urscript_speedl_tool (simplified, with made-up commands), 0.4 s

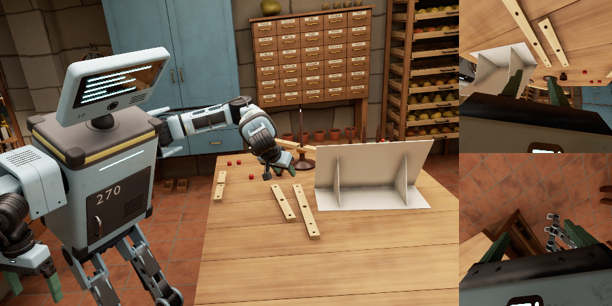R -504 540 633, 0 100 0, -95 0 30, 110. L 143 540 1147, 39 77 51, -79 -1 61, 52. Base. Camera 1567, -4 36 93, 99 11 0

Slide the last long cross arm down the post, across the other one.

right: speedl(in_tool([0.000, 0.000, 0.000, 0.00, 0.00, 0.00]), a=5)
right: rq_move(0)
left: speedl(in_tool([0.055, -0.086, 0.190, -0.37, 0.16, -0.53]), a=5)
left: rq_move(135)
set_base([0.000, -0.001, 0.000])
